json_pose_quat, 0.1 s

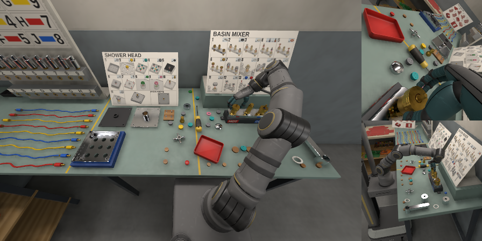R 477 -132 893, 0 0 -100, -6 100 0, 43, tips 13 11 104, 20 67 105, 6 67 105. Base. Head 0 50. Camera 17 158 1331, 64 0 -77, 0 -100 0
{"arm": {"position": [0.477, -0.132, 0.893], "rotation": [0.000, 0.031, -1.000, 0.001], "gripper": 0.043, "thumb": [0.013, 0.011, 0.104], "index": [0.020, 0.067, 0.105], "middle": [0.006, 0.067, 0.105]}, "base": [0.000, 0.000, 0.000], "head": [-0.001, 0.873]}

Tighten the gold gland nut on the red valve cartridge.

{"arm": {"position": [0.477, -0.131, 0.893], "rotation": [0.000, 0.036, -0.999, 0.002]}}
